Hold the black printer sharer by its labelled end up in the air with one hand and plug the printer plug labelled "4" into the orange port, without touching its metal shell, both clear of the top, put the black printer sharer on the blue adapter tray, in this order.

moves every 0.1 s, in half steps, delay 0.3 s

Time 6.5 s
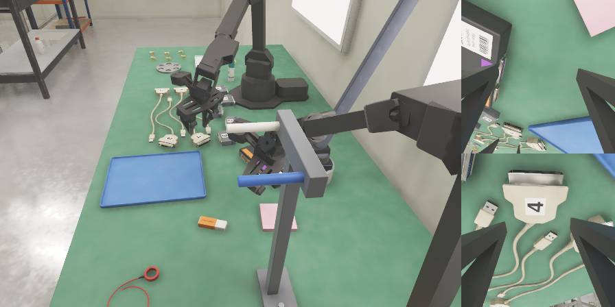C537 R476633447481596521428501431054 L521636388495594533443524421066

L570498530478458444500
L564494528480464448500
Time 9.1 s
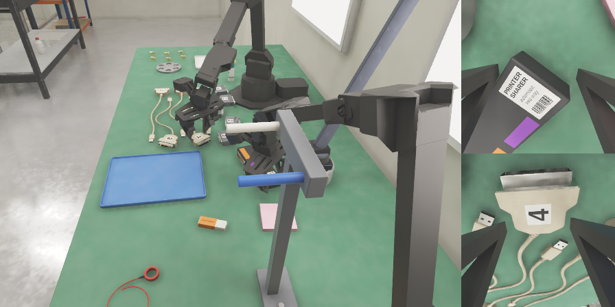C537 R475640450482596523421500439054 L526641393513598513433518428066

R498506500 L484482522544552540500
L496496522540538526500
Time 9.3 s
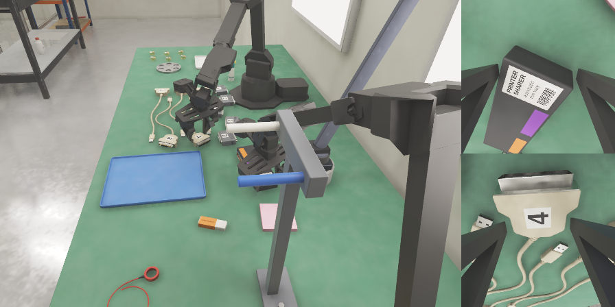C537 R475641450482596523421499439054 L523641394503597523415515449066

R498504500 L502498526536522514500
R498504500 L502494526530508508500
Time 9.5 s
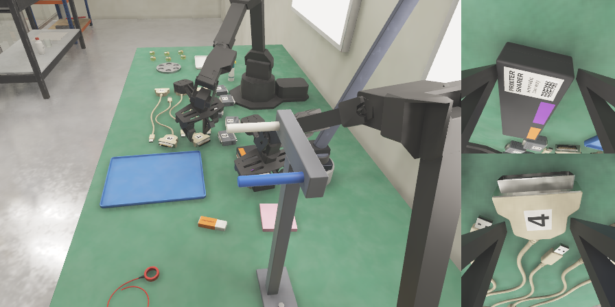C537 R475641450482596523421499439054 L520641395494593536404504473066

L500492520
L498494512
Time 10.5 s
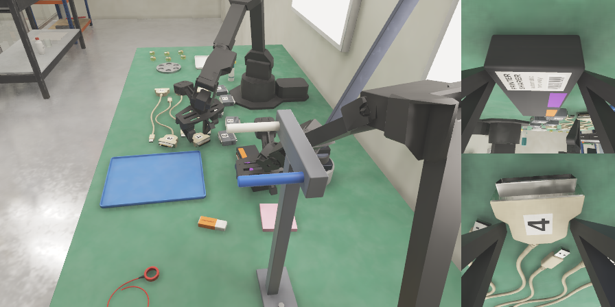C537 R475642450482596523421499439048 L520642399491582556401499485058

R500460492496498502490 L494468532508498500490
R500422484492492504490 L484430566516498500500
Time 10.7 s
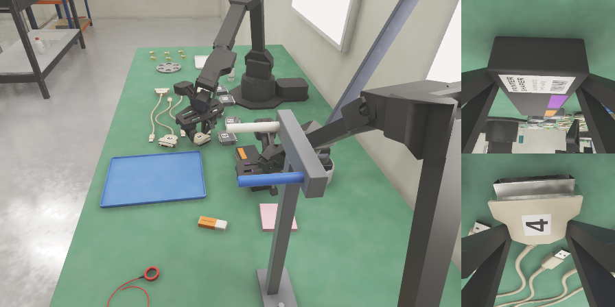C537 R475642450482596523421499438041 L520642399490582557402500483057

R498386480490476504500 L473368600528500502500
R494360474488456506500 L467320614536502506500
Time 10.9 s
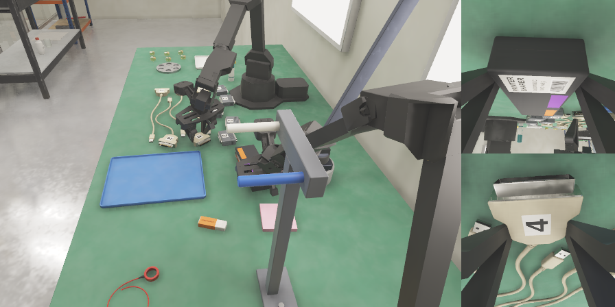C537 R475642450482596523421499438041 L520642400490582557402500482057

R492354472488442506500 L465302606534500506500
R492356468490432506500 L465296590530496504500
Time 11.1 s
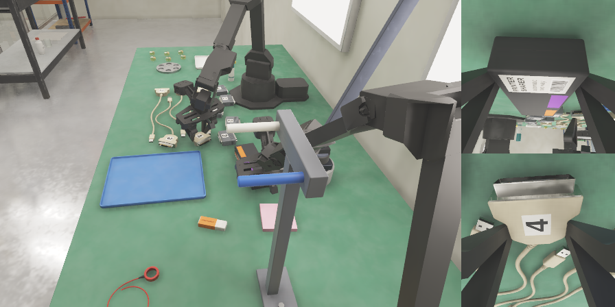C537 R476640450482595524422501437041 L519639404490580559402501481057

R488356466490430506500 L468302568524494504500
R484356464490428506500 L470314548518492504500
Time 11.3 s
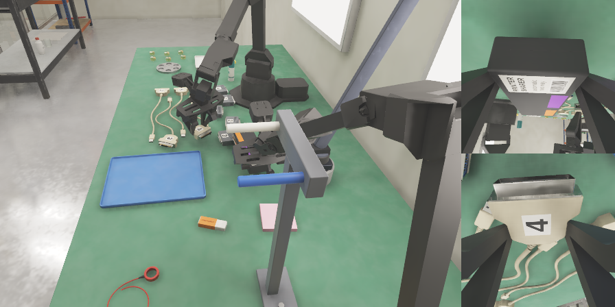C537 R475631449479596520431500428041 L517630412490576564402502482057

R482358460490428506500 L470326528512488506500
R482362456490426504500 L468338514508484506500
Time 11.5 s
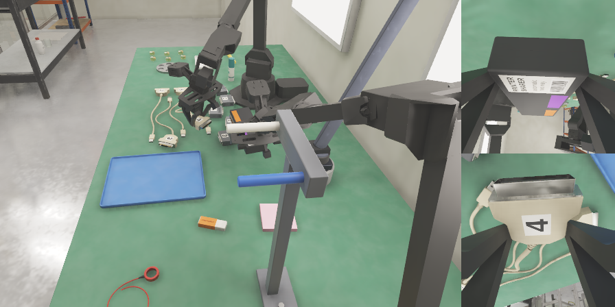C537 R475622447476596515446500416041 L515619418490573567402504481057

R478378448492428502500 L466352502506482506500
R474396440496428500500 L464366490502478504500
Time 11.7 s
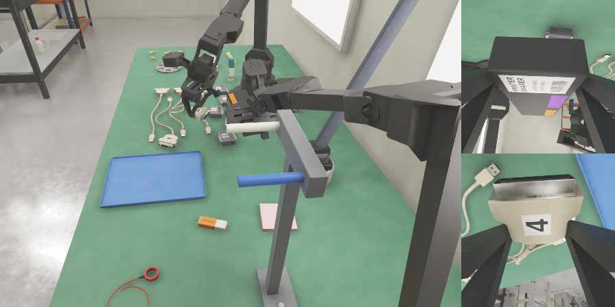C537 R474616445474596511460500409041 L513612421489573568402505479057

R472408432496430500500 L460382476498474504500
R471424426496432500500 L458394466496470504500
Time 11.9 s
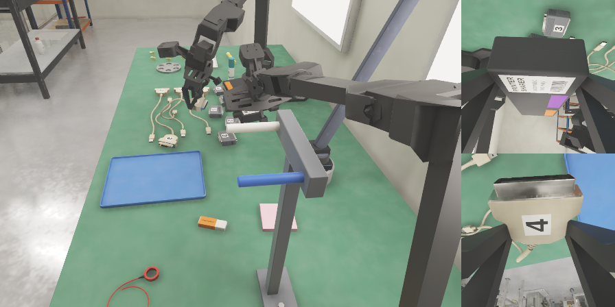C537 R473606441473596504485500401041 L511602423486574566404504474057

R477438424496440500500 L458404460496470506500
R482446430496448500500 L460412460496470508500
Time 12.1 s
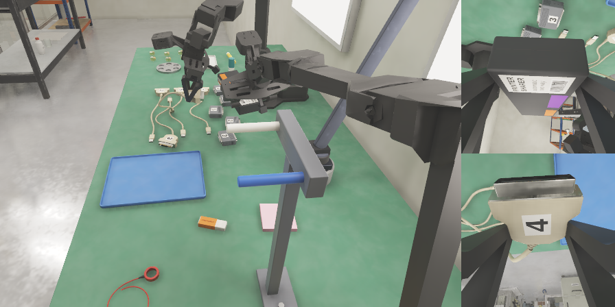C537 R471598436473596498506499400041 L508597422482576563405504468057

R500446448494462502500 L466418464500476508500
R514446468492474504500 L474424470502480508500
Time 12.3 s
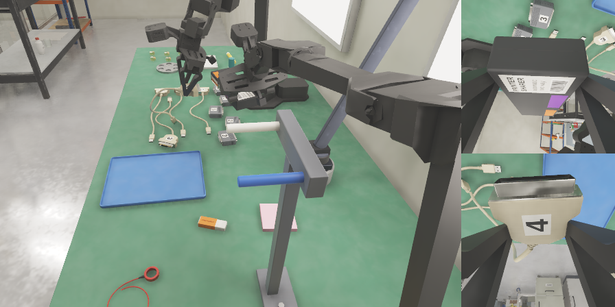C537 R469593430475596492525499403041 L505594420478579557408503461057

R518454484
R514464492492492504500
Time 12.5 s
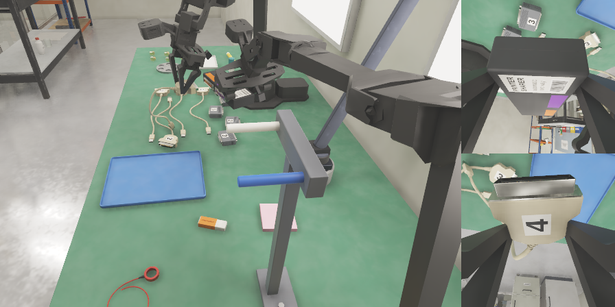C537 R468590425476596489538499408041 L502593417473581551412500453057

hold
L496434496
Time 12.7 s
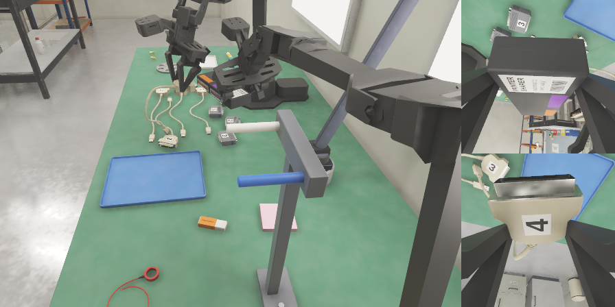C537 R469588423477596486544498410041 L501592415470583548414498449057

hold
hold
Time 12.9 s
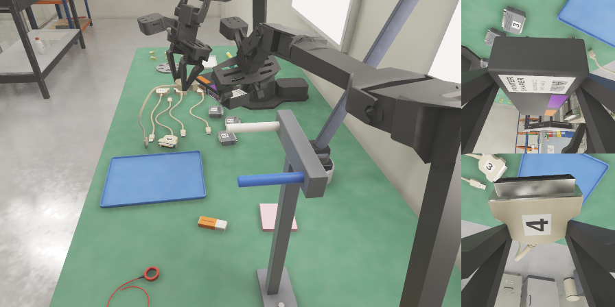C537 R470587422477596486546498411041 L500592414469583546415498448057

hold
hold
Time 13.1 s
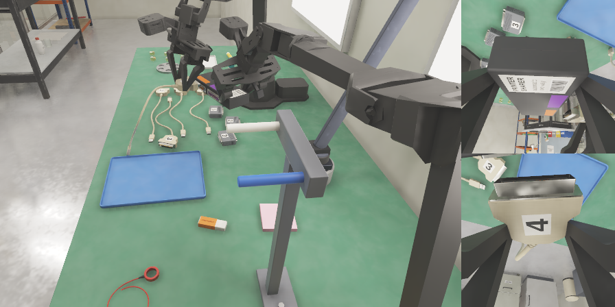C537 R470587422477596486546498411041 L500592414469583546415498448057

hold
hold
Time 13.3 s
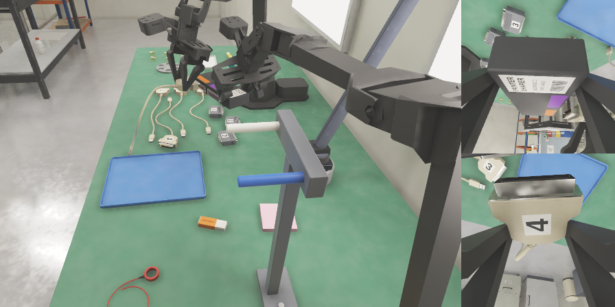C537 R470587422477596486546498411041 L500591414469583546415498448057

hold
R502478504492498504500
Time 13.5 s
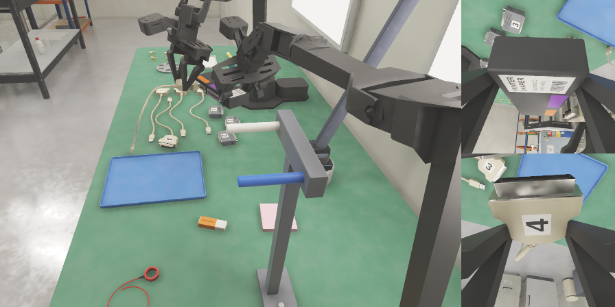C537 R470587422477596486546498411041 L500591414469583546415498448057

R502488508490494504500
R502496512490492504500
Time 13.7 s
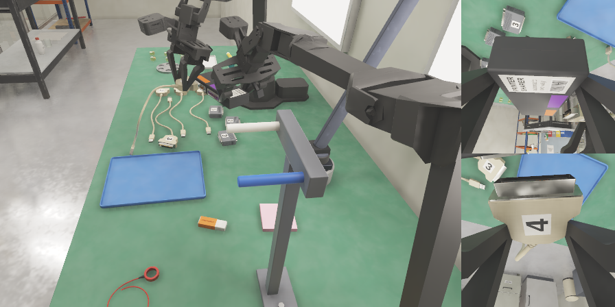C537 R470587422477596486546498411041 L500591414469583547415498448057

R502492514
R500482514488494506500
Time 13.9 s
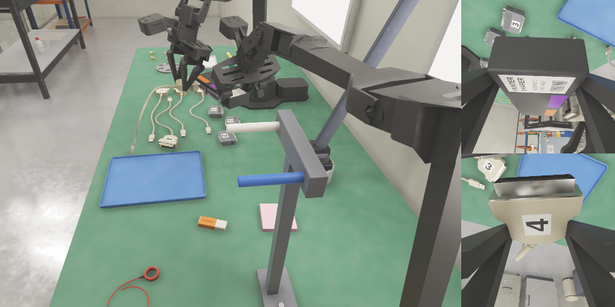C537 R470589422477596486547498412041 L500591414469583547415498448057

R502476510
hold
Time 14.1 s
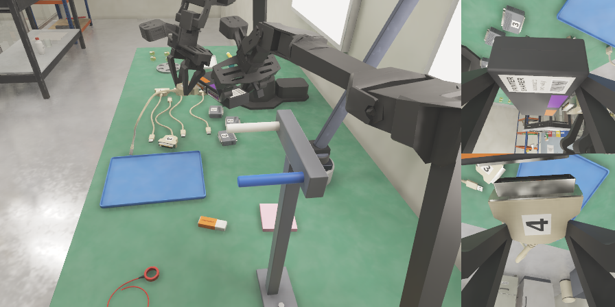C537 R470591423478596485549498413041 L500591414469583547415498448057

hold
R500464506
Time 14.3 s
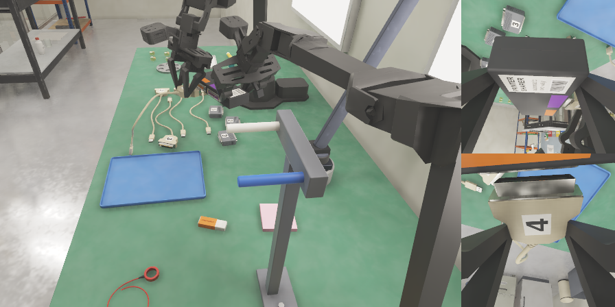C537 R470593423478596484550497413041 L500591414469583547415498448057

hold
R500462506
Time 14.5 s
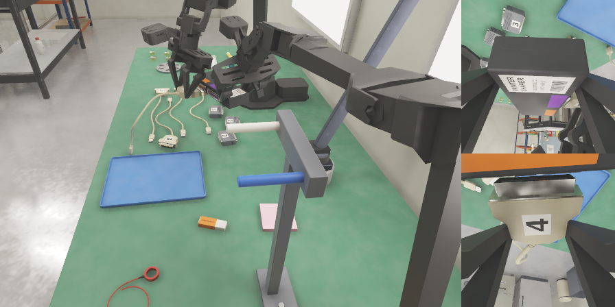C537 R471593424478596484550497413041 L500591414469583547415498448057

R502454504
R502446504490500506500
R502444504
R502442504490498508500
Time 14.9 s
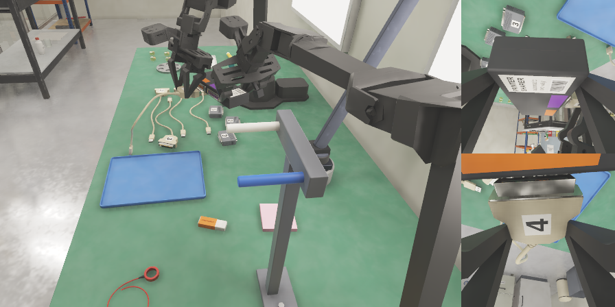C537 R470593424478596483550497413041 L500591414469583547415498448057

hold
hold
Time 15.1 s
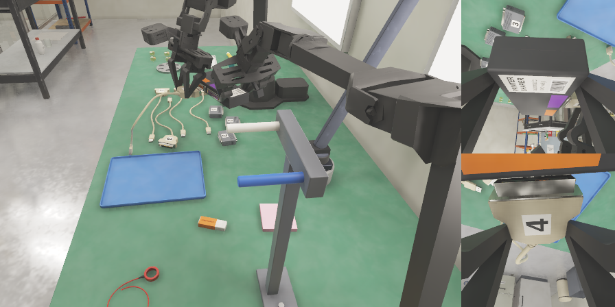C537 R471592424478596484550497413041 L500591414469583547415498448057

hold
hold
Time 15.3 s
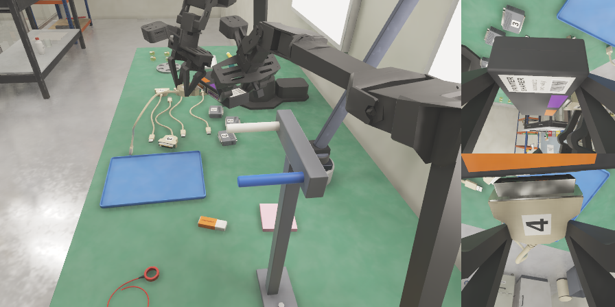C537 R471591424478596483550497413041 L500591414469583547415498448057

R506458504490500506500
R508460504490502504500
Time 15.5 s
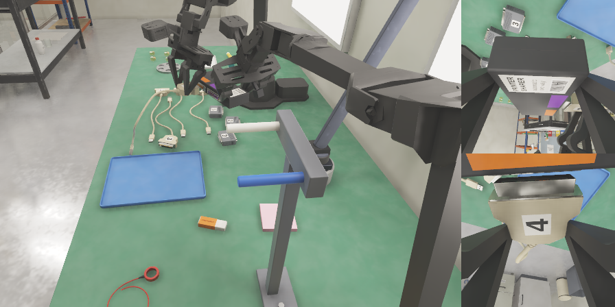C537 R470591424477596483550497414041 L500591414469583547415498448057

R510462506
R510466508
R512466508
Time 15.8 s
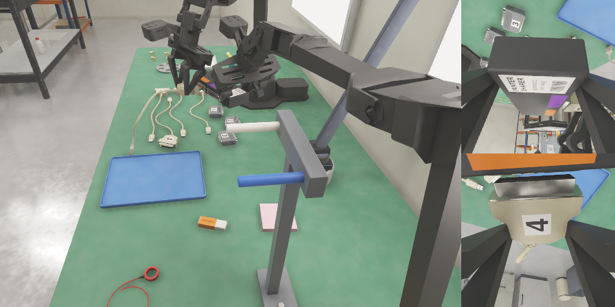C537 R471591424477596483550497414041 L500591414469583547415498448057

R512466508
hold
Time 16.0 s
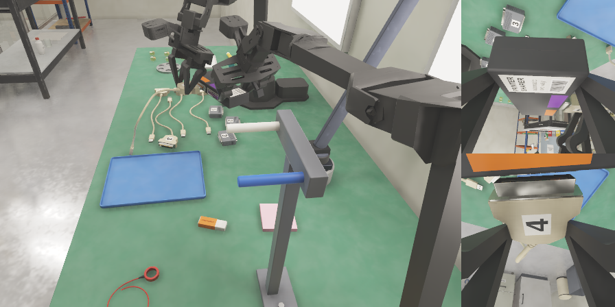C537 R471590424477596483550497413041 L500591414469583547415498448057

hold
hold
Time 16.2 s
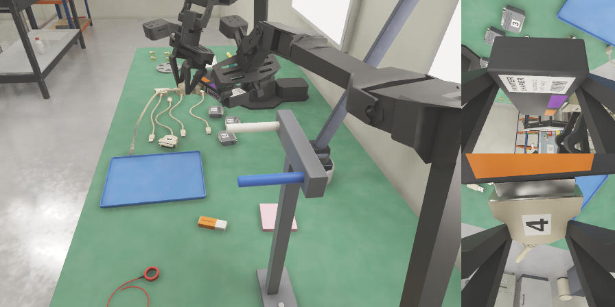C537 R471591425477596483549497413041 L500591414469583547415498448057

hold
R512466506 L482442486514492504500
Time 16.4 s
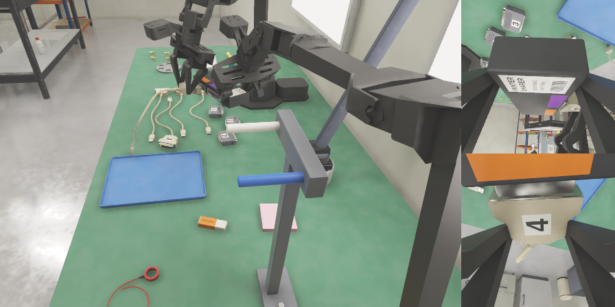C537 R472591425477596483549496413041 L500591414469583547415497448057

R516468508494500502500 L466442478514486502500
R520470508494504500500 L454444472514480502500
R524470508494510498500 L444446466514474502500
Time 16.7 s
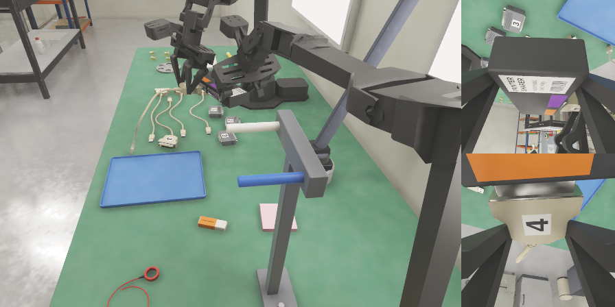C537 R472591425477596483549496413041 L500591414469583547415497448057

R528472510494524496500 L436446462512472502500
R530474510494534496500 L428446458512468502500
